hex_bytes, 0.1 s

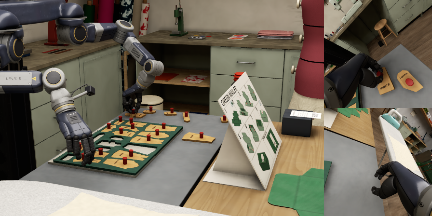R -233 500 1172, 0 100 0, 63 0 -78, 30, tips 15 24 124, 24 69 125, 6 69 125, -10 40 66, -22 39 60. L -137 585 1921, 0 100 0, 92 0 -39, 7, tips 15 -33 124, 24 -55 126, 6 -55 125, -10 -40 64, -22 -39 58. Base. Camera 612, 0 29 96, 100 1 0

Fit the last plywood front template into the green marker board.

800800800800800800AF08008008008008008008008008008008008008008008007BF8107A38037FF78EFFF800800800800800800800800800800800800800800800800800800
